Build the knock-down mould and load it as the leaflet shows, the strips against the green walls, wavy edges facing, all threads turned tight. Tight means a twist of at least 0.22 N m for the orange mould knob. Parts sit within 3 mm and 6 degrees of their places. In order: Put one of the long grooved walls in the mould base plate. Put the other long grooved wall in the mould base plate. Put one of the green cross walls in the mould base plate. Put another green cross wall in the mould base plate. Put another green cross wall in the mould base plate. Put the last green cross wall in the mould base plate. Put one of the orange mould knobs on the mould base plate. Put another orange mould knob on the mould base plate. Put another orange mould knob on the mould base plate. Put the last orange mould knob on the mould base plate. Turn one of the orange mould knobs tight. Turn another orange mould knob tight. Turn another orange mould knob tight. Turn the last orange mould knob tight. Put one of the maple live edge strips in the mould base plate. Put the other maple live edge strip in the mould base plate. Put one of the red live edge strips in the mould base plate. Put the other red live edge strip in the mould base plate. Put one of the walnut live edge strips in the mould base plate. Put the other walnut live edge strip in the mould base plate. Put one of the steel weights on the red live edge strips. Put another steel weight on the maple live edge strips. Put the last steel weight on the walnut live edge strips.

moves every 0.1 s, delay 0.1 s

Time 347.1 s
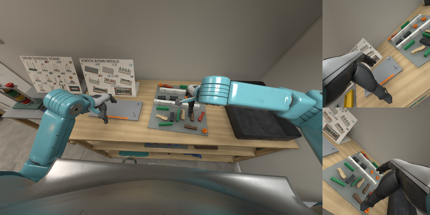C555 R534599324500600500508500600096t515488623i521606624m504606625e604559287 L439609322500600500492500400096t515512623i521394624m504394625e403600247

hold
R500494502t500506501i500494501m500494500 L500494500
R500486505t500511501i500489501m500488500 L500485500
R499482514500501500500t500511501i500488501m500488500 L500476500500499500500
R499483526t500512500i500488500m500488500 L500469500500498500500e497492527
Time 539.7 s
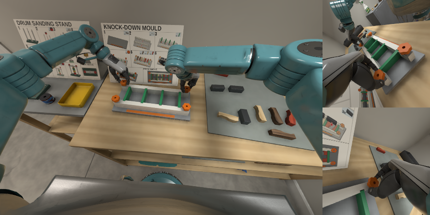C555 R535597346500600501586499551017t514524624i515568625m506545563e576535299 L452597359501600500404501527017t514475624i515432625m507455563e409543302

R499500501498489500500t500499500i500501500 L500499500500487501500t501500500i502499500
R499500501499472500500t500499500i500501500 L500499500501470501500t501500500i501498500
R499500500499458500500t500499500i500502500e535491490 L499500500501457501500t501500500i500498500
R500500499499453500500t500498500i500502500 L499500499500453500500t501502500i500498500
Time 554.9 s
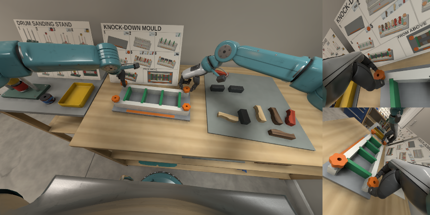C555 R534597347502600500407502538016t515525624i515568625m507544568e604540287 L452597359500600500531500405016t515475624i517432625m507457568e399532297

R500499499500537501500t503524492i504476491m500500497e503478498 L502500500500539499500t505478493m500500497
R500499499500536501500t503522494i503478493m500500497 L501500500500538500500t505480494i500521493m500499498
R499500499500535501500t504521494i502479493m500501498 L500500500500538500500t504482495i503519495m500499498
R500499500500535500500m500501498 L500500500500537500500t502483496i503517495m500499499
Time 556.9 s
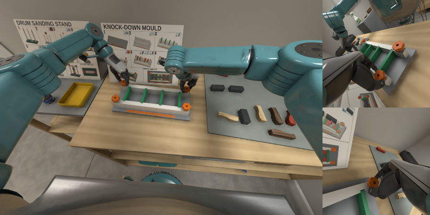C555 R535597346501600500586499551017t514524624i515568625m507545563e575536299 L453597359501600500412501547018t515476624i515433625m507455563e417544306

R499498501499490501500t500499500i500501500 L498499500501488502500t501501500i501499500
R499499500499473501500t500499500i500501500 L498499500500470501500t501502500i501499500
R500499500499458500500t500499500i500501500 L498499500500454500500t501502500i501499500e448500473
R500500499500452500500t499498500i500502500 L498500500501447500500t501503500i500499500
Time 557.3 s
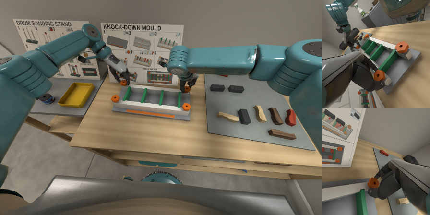C555 R534597346500600500575500566021t514522624i514570625m507545563e580535298 L452597358499600500404499527021t515478624i516430625m507455563e409545302

R500500499500451500500t499497500e540493484 L499500501501447500500t500502500i499499500
R501501499499455500500 L499500501501452499500
R500500500499459501500t500499500m500500501 L499499500501457499500
R500500500500462501500t501500500i500501500m500499505 L500500500501459499500i500501499
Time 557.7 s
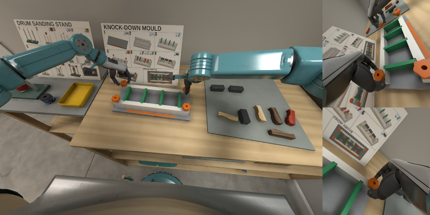C555 R534597346501600500516500599024t513519624i514572625m507545563e595532292 L452597359498600500411498455024t515480624i515428625m507455563e391543291

R501500500500463501500t502500500m500499506e521497487 L500500500501460499500
R501501500499463500500i501501500m500500506e515491490 L500499500501460499500i501502499
R500500500499463500500m500500506 L500500500501460499500
R500500501500464501500m499500505 L500500501501460500500i501502500
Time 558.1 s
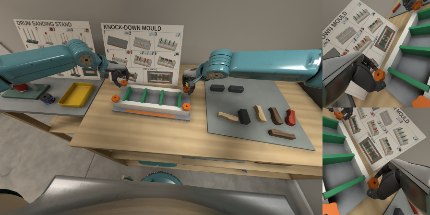C555 R534597346501600499462501592024t515519624i515573625m507544569e604530287 L452597358499600500450499413024t515480624i515428625m507455563e388540288

R501500501500465501500t500501500 L500500500501461500500
R501500501500465501500m500500502 L500499500500462500500i500501501
R499500501500462500500e495527504 L500500500500460500500
R499500501500459500500e488534507 L500500500500456500500
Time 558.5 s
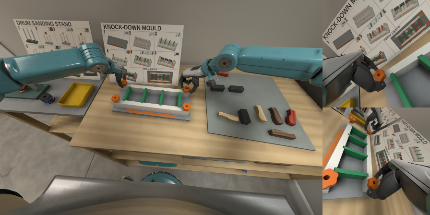C555 R534597346500600499421501561024t515520624i515574625m506544573e606532286 L452597358499600500505500400024t515480624i516429625m507455563e392541292

R500501500500456500500 L500500500500453500500
R500500499500450500500 L500500500500448500500i500499500m500500501
R499500499500446500500 L500501499500444500500i499498500m500501505e546503523
R499501500500447501500 L501502499500444501500m500502507e548490521
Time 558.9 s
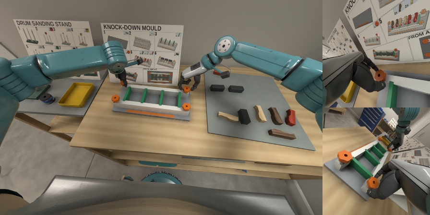C555 R534597346501600499400501501023t515520624i515574625m506544574e597544291 L451597359500600500567500426024t515480624i516429626m507455563e406544301

R500501500501450500500 L501501499500447501500m500501507e546480518
R500500500501466499500 L501499499500464500500i500499500m500500506
R500499500500486498500 L500499500500485500500e513493504
R500499500500497498500
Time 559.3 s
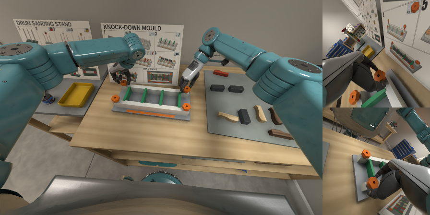C555 R534597346498600499421498439023t515520624i515574625m506544574e574544299 L452597358500600501599501488024t515481624i515427625m507457571e423539308

Lm500500501
Rt500501500i500499500 L500500500t500499500i500502500m500500501
Rt500504500i500496500 L500500500500501500500t500495500i500505500
R501501500501501499500 L501499500499502500500i500505500e500496500
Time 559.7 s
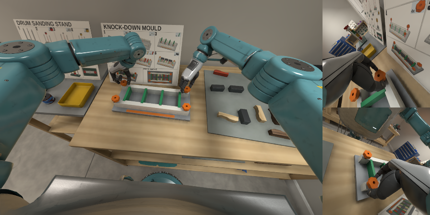C555 R534597346500600499423499437023t515520624i515573625m506544574e573543299 L452597358499600500600501490024t515480624i515427626m507456573e424538308

Rt500504500i500496500 L501500501499502499500t500499500i500502500e500495500
R501500500501502500500t500502500 L501500501500503499500t501488498i502512497m500500499
R500500500500518500500t502517496i502482495m500500498 L500500500500519500500t502476493i503525491m500500497
R500501500500537500500t504532489i505468488m500500497 L500500500500539500500t503465487i505534485
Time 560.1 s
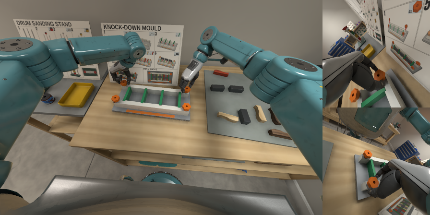C555 R534597346501600500422501438019t515523624i515571626m506544574e574543299 L452597358500600500599500487019t515478624i515431625m507456574e424537308

R501500500501550500500t505538484i506464483m500500497e561500479 L500500501500552500500t504465486i506534485m500500497e459489485
R501500499500554500500i501464483m500500497 L500499501500557499500t504464486i506535485m500500497
R501499499500552501500t511536485i496465483m500500497e546489477 L500499501500555499500t505466486i505533485m500500497
R501499501501547502500t513536485i502466484m500500497e533481483 L501500501500549499500t504468488i505532487m500500497
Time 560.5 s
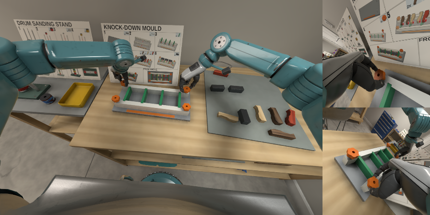C555 R534598346503600500400503497014t509526623i519567625m507544571e596544292 L452597359500600499569500427016t515475624i515432625m507456570e408534303

R501499501501543501500t512532488i502470488m500500497 L501499501500544500500t503473491i504528490m500500497
R501500500501539501500t510528491i501475491m500500497 L501499500500541500500t503477493i503523492m500500497e474497481
R500500499501537501500t506523493i503479494m500500497e505478496 L501500500500539499500t502485496i502516495m500500497
R499500499500535502500t503517495i503485496m500500497 L501500500500537499500t502493499i501509498m500500497
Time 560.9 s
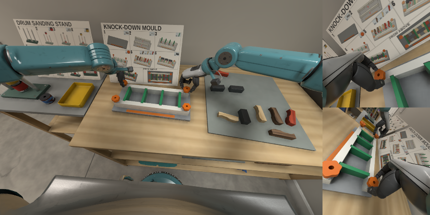C555 R535597346502600500418502558016t517525624i515568625m507544567e606535286 L452597359499600500509500400017t515475624i516432625m507456566e395533294

R499500499500535501500t501513497i502488497 L501500500499537499500t501495499i501508498
R499500499500535501500t502512497i502488497m500501498e491496506 L501500499499537499500t501492499i502510498m500499498
R499500500501536501500t502516496i502484495 L501500499500537499500t501486497i502515496m500499499
R499500500501536500500t503521494i503479494 L501500499500537500500t502479494i503523493m500499500
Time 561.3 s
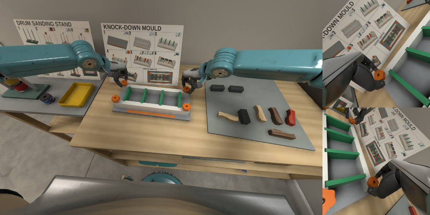C555 R535597346501600500457501590017t516524624i515569625m507544564e605531286 L452597359500600499456499410019t515477624i515431625m507456563e389532289

R499500500500535500500t504525492i504476492 L501500500500537500500t503475492i504526491
R499500500500534500500t504528491i504474491 L501500500500537500500t503473490i505529489e507520506
R499500500500537500500e472501515 L501499499500540500500t503471489i505530488e514530511
R499500500500545500500 L501500499499547500500t503472490i505529489e526530518
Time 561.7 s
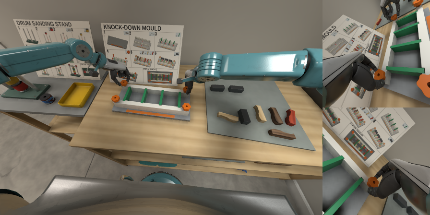C555 R535597346501600500506500600017t515525624i515568625m507545563e598532291 L452597359499600500416499445017t515475624i515432625m507455563e390537290

R499500500500551500500t504526492i504477492 L501500498499553500500i502530488
R499500500500553499500t505524493i504479493 L501500498500556500500t510468487i496534484
R499500500500549499500t504523493i503480493e457509512 L500500500500552500500t510469489i505530488
R499500500500532499500t504522494i503481494 L500499498499533500500t506473491i504527490
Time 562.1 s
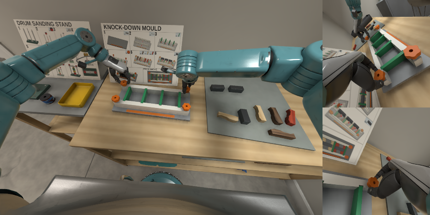C555 R535597346500600500569500573017t515524624i515568625m507545563e582535298 L452597359500600500401500515017t514475624i515432625m507455563e405546300

Lt504475492i505524491
Rt506521494i503482494 Lt502477493i504522493
Lt503479494i504520494
R500500500t504516496i502486496 Lt502484496i502515496
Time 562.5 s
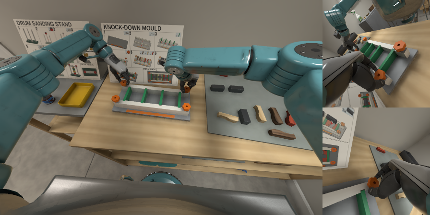C555 R534597346501600501586499551017t513524624i515568625m507545563e576536299 L453597359501600500410501543018t515476624i515432625m507455563e416545305

R500500500499498500500t501505499i501495499 L499500498500497502500t501494499i501505499
R500499500499493501500t499499500i501500500 L498500497500492502500t501500500i499500500
R499499500499476501500t500499500i500501500 L498500498500475502500t501501500i500499500
R499500500499460500500t500499500i500501500 L498500499500457502500t502501500i500499500e451502475
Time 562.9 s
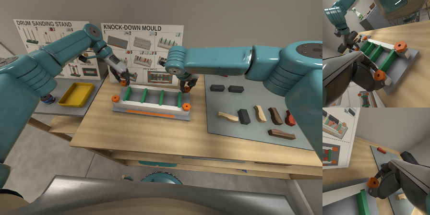C555 R534597346500600500584500555019t513523624i515569625m507545563e577536299 L452597359500600500408500538020t514478624i515431625m507455563e413545304

R500500499500453500500t500498500i500502500e538491488 L498500499500449501500t501502500i500498500
R500500499500452500500t499497500i500502500 L498500499501447500500t500503500i500498500
R500500499500454500500t500498500i500502500 L499500500501450499500i500498500e467489475
R500500500500458500500t500498500m500500501 L500500500502455499500
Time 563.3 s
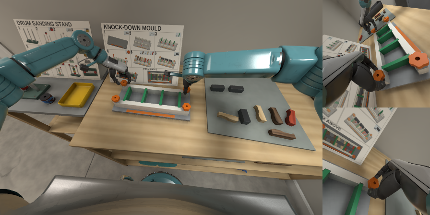C555 R534597346500600500535500594023t513520624i515572625m507545563e591533294 L452597358497600499404497473024t515480624i514427625m507455563e395545293

R501500500499460501500t501500500m500499505 L500500499501458500500i500500499
R501501500499461501500m500500506e523497486 L500500499501459500500
R501500500499460501500t501500500m500500506e516491489 L499499500501458499500e497501498
R500500500500460500500t501500500i500501500m500500506 L500499500501458499500i500501500
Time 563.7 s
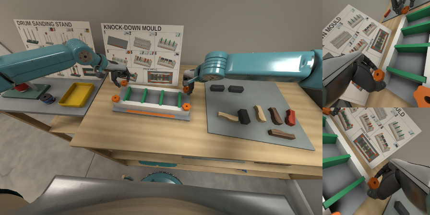C555 R534597346500600500475500597024t514519624i515573625m507544567e603532288 L452597358498600499439498421025t515481624i514426625m507455563e388541288

R500499501500463501500m500499505 L500500500501459500500
R500499502500465501500m500500502 L500500501501461500500
R501500502500465500500m500500502 L500500500501462500500
R500501501500462500500e495529504 L500500500501460501500
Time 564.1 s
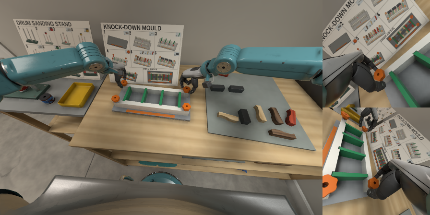C555 R534597346500600499428501569024t515519624i515574625m507543573e606531286 L452597358499600499494499400025t515481624i514427625m507455563e391542291

R499500501500459500500e488540507 L500500500500457501500e529501521
R500501500500455500500 L500500500500453500500m500501502
R500501499500450500500 L500500500501447500500m500501506
R500500500500446500500 L501501499500444501500e547499523
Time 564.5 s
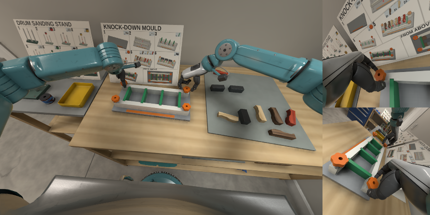C555 R534597346501600499402501517024t515519624i515574625m507544574e601543289 L451597358499600500553500415025t515481624i514427625m507455563e402544299

R500501500500447500500 L501502499499445501500i501499500m500500506e549484522
R499500500501452500500 L501500500500449501500i501499501m500500506e544477517
R499499499501469499500 L500498499501467501500t500499501
R500499500500487498500 L500498500501487500500t500499500e511493503
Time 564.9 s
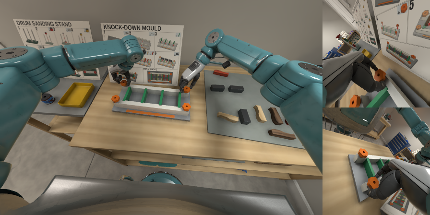C555 R534597346498600500416498446024t515519624i515574625m507544574e578545298 L452597358499600499598501478025t515481624i515426625m507456571e421540307

L500500500500498500500m499500501
hold
Rt500502500i500498500 Lt500498500i500503500m500500501
Rt500505500i500495500 L501500501t500496500i500506500
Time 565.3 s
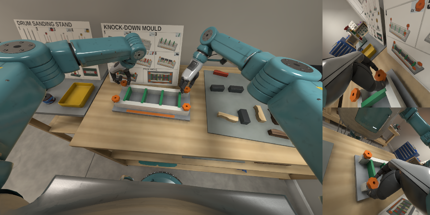C555 R534597346500600499423499437024t515519624i515574625m507544574e573544299 L452597358499600500599501490024t515480624i516426626m506456574e424538308

R500500500501501499500 L501500501499501499500e500496500
Rt500504500i500495500 Lt500498500i500503499e500495500
R501501500501503499500t501505499i501495499 L500500500500504499500t501484496i502516495m500500498
R500501501501520500500t502520495i503480495m500500497 L500500500500521499500t503470490i504529489m500500497
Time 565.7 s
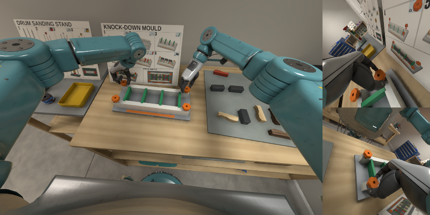C555 R534597346501600500422501437019t515522624i515570625m507544574e574544299 L452597358499600499599501489020t515478624i515430626m506456574e424537308

R500500501500539500500t504534488i506467487 L500500501500541499500t504462484i506536483m500500497
R501500500500551501500t505538485i506464484m500500497 L500500501500554500500t504463485i506535484m500500497e458489485
R501500500501555501500m500500497 L500500501500558500500t504463485i507536484m500500497
R501499499501552501500t504534487i506467486m500500497e546492477 L500500500500555499500t503465487i506534486m500500497
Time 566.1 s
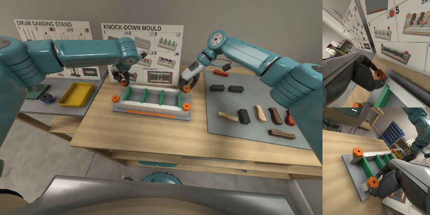C555 R534598347502600500402502480016t515525624i515568625m507544571e591546294 L452598358500600499581500441016t516475624i515432625m507456571e413534305

R500500499500547501500t503531489i505470489m500500497 L500500500500550499500t503469489i506531488m500500497
R500500500500544502500t503526492i504475492m500500497 L500500500500547499500t502474492i505526491m500500497e466496477
R499500499501542502500t505522494i499478493m500500497 L501500500500544499500t501479494i504522493m500500497
R499500498501540501500t510521494m500500497 L501500500500543499500t500483495i503518495m500500497
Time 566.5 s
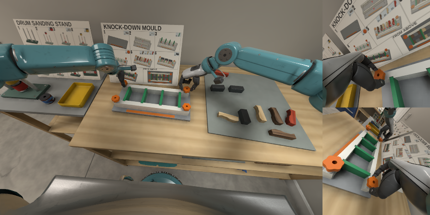C555 R534597347502600500413502549014t509526624i524567625m507544568e605541286 L452597358499600499519500402016t516475624i515432625m507456567e396532295

R500500499500539500500t511519495i499481494m500500497 L501501500499542499500t501486497i501516496m500500497
R500500499500537501500t509517496i500485496 L501501499499539499500t501484496i502517495m500499498
R499500500501535501500t507515496i501486496m500501498 L500500499500537499500t502481495i503520494
R499500500501534500500i501486496 L500500499500537500500i503521494
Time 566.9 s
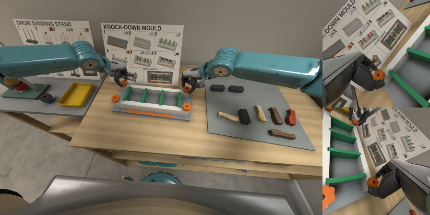C555 R535597346501600500453501588017t515524624i516568625m507544564e607538285 L452597359500600499459499409017t514475624i515431625m507456563e389533289

R498500500500534500500t504515496 L501500500500537500500t503480494i504522493
R498500500500535500500t503518496i502484496 L501500500500537500500e507518506
R498500500500535500500t503523494i503480494 L501500499500537499500t502480494e511527509
R498500500500541500500t504524493i504479493 L501500499499543500500t502478494i503523493e521530515
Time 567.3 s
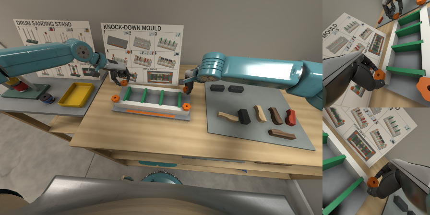C555 R535598346501600500501500600018t516524624i515568625m507545563e600541289 L452597359499600500419499442017t515475624i516432625m507455563e390537290

R499500500500548500500t505523494i504480494 L500501499499552500500t502477493i503524492
R499500500501551500500t505522494i503480494 L500501499499555500500
R498500500500549499500e454500515 L501500498500553500500
R498500500500541499500e460489512 L501500498500544500500t499478493i504523492
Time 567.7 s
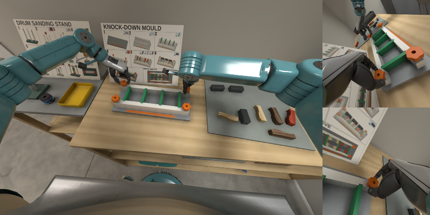C555 R535597346500600501562500579017t514524624i516568625m507545563e586544296 L452597359500600500400500507017t518475624i515432625m507455563e403546299

R499500501500523499500 L500500498500525501500
Rt506521495i503482495 Lt494478493i503522493
Rt506520495i503483495 L499500498499503502500t493476492i503524492
R499500501t506519495 Lt495475492i503524492
